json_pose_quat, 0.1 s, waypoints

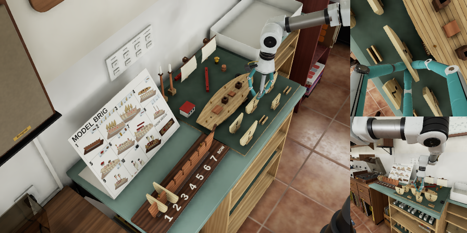R 406 -489 891, 4 12 -99, 21 -97 -11, 7, tips 0 -11 199, 11 6 200, -7 2 200. Base. Camera 291 669 2112, 26 -59 -76, -94 -34 -6
{"arm": {"position": [0.406, -0.489, 0.891], "rotation": [0.056, -0.993, -0.104, -0.025], "gripper": 0.007, "thumb": [0.000, -0.011, 0.199], "index": [0.011, 0.006, 0.200], "middle": [-0.007, 0.002, 0.200]}, "base": [0.000, 0.000, 0.000]}

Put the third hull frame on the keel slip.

{"arm": {"rotation": [0.051, -0.993, -0.100, -0.027], "gripper": 0.003, "thumb": [0.000, 0.003, 0.194], "index": [-0.009, -0.005, 0.191], "middle": [0.010, -0.006, 0.191]}, "base": [0.000, 0.001, 0.000]}
